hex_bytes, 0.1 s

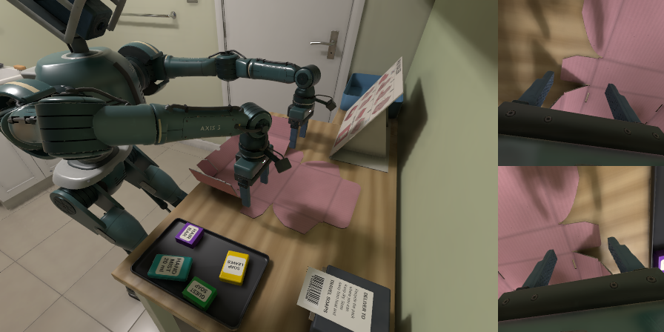R 10 439 469, 3 100 5, -51 6 -86, 84. L 162 437 721, -4 100 -6, -51 -7 -86, 84. Base. Camera 509, -1 61 79, 100 2 0

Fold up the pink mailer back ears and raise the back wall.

8078078938008008003D48077F38928008008003C3800800800
